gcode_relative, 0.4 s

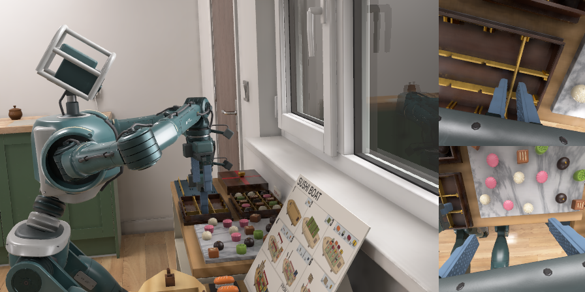R 391 -228 164, 1 -1 -100, 17 -99 1, 110. L 411 -50 33, 0 0 -100, 0 -100 0, 16. Base. Camera 249 -1777 544, 12 98 -18, 99 -13 -5

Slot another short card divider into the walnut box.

T2 G91 G1 X-3.9 Y22.6 Z46.2 A0.0 B0.0 C-5.3 S21.7
